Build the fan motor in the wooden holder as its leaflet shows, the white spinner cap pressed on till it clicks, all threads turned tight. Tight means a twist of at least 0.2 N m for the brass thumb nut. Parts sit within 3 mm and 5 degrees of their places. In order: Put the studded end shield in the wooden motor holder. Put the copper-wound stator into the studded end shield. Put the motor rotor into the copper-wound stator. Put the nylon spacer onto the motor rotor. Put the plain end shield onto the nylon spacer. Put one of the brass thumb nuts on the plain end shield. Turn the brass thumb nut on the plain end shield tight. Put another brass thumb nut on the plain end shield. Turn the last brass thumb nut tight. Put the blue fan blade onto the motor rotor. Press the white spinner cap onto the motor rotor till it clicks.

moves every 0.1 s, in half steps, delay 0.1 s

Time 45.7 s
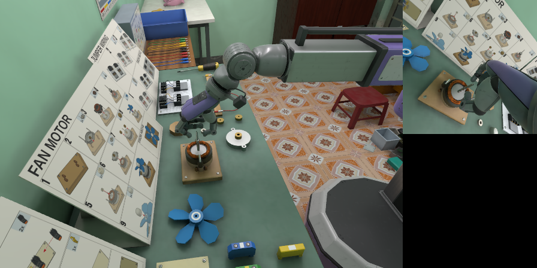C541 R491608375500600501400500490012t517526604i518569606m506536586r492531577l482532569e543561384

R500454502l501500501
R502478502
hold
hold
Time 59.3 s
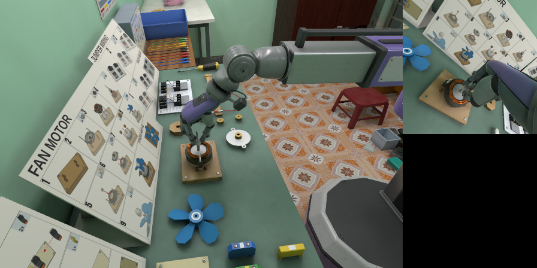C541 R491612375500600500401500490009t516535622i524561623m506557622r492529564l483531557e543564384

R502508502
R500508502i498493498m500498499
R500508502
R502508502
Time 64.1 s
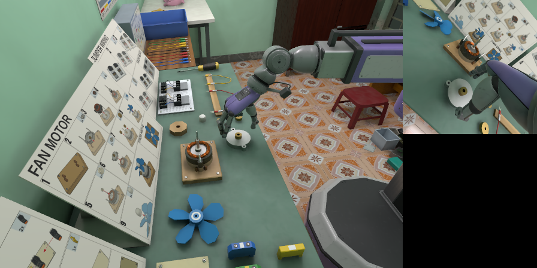C541 R521623396500600500404500471086t514497622i524597621m506598623r491531578l482532570e572573406

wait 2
R500500502
R500506502
R502510502
R502510500
R502510500
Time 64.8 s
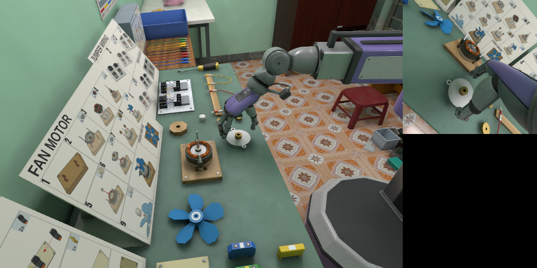C541 R521624396500600500404500471086t515497622i524597621m506598623r491531578l482532570e572575406

R502510500
R502508502
R500508502
R500510502
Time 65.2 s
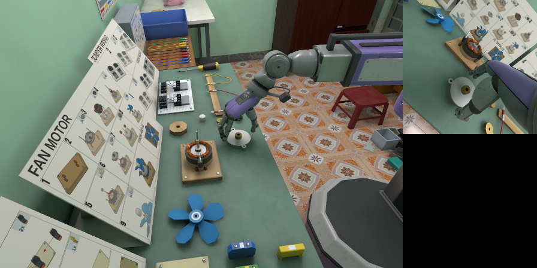C541 R521626396500600500404500471086t515497622i524597621m506598623r491531578l482532570e572576406

R500510500
R502510500
R502510500
R502510502
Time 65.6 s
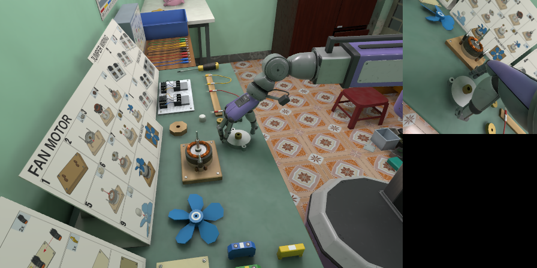C541 R521629396500600500404500471086t515497622i524597621m506598623r491531578l482532570e572578406

R500510502
R500506500
R502502500
hold
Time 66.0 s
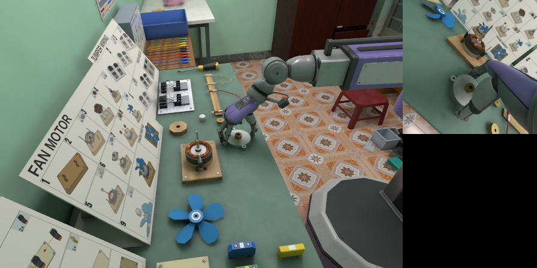C541 R521631396500600500404500471086t515497622i524597621m506598623r491531578l482532570e572580406

Rt500501500i500498500m500498500
Rt500505500i500495501m500495500
Rt501508500i500492502m500491500
Rt500511500i500491502m500489500
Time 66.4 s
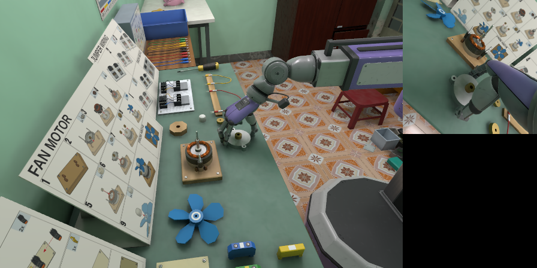C541 R521631396500600500404500471083t515498622i524595621m506596623r491531578l482532570e572580406

Rt500511500i500490501m500489500
Rt500504500i500493501m500499500
Rt501514500i499490501m500496500r501499496l501499498
Rt502524499i499488501m500493499l502499496
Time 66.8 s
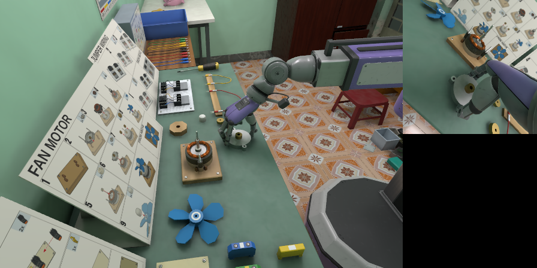C541 R521631396500600500404500471073t515502622i524589623m506589623r491531578l482532570e572580406

Rt502525499i499486501m500491499
Rt502526498i499484500m500489499r500499496l502500496
Rr500499496l501499496
Rr500499496
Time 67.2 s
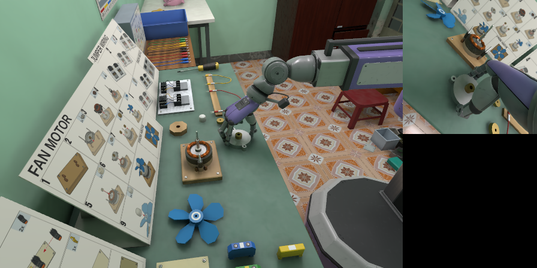C541 R521631396500600500404500471071t515503622i524589623m506589623r492530574l483531565e572580406

Rr500499496l501499496
Rt502525498r500499496l501500496
R500490500
R500472500r500499496l500500498
R500446502
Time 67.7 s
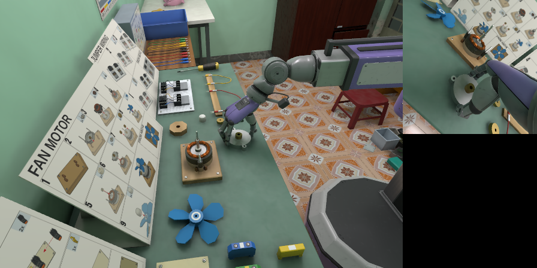C541 R521631396500600500404500471071t515503622i524588622m506589623r492529569l484530559e572580406

R500420502500502500500r500500496l500501498
R490408492
R472406479500506500500
R453412467500508500500r500500497
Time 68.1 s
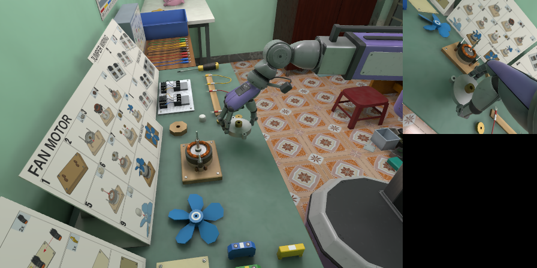C541 R520616395500600500404500472071t515503622i524588623m506589623r492528566l484531557e571568405

R439422459500510502500
R429436451500512502500
R423454446500514500500
R421472444500514500500
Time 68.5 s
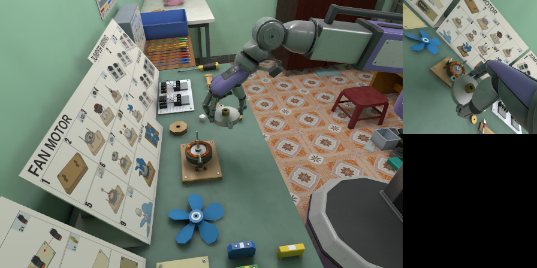C541 R508600387500600500402500479071t515503622i524588623m506589623r492528564l484531556e560555397

R421488444500514502500
R435502453500512502500
R459514471500508502500
R482518488
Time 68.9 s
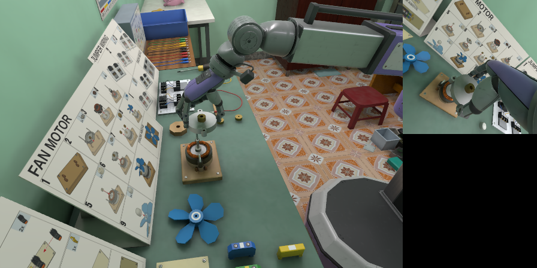C541 R492597376501600501401501489071t515503622i524588622m506589623r492528564l484531556e544552385

R496508498
R500500500
hold
hold
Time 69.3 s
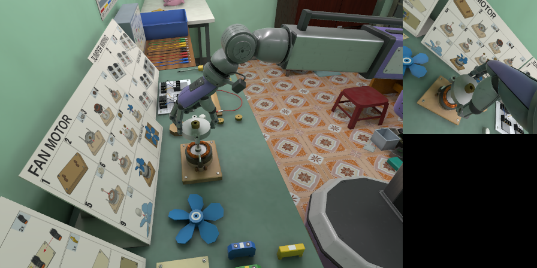C541 R490600374500600501400500490071t515503622i524588623m506589623r492528564l484531556e542554383

hold
R504498502
R504500502
R502502502
R502502502500498500500
R502504502
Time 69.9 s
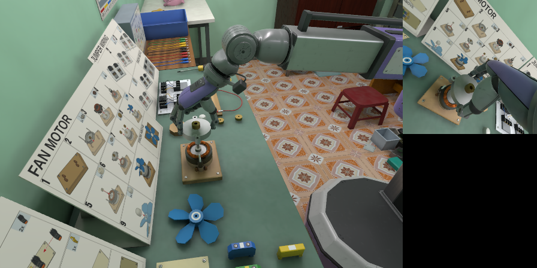C541 R490601374500600501401500490071t515503622i524588622m506589623r492528564l484531556e542554383

R502506502
R502508502
R502510502
R502510500
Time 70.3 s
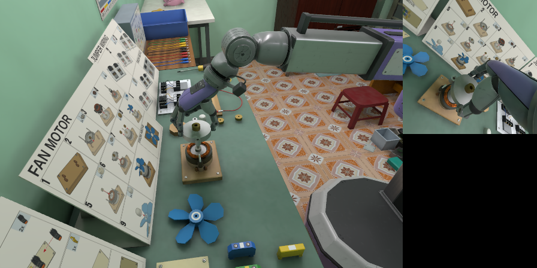C541 R490602374500600501401500489071t515503622i524588622m506589623r492528564l484531556e542556383

R502508500
R502506502
R502508502
R502508502i497485501m501490499r499501498
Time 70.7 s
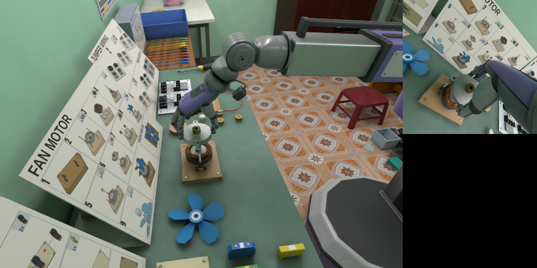C541 R490605374500600501401500489071t515503622i524588622m506589623r492528564l484531556e542558383

R502508502
R502508502
R502510502
R502510500
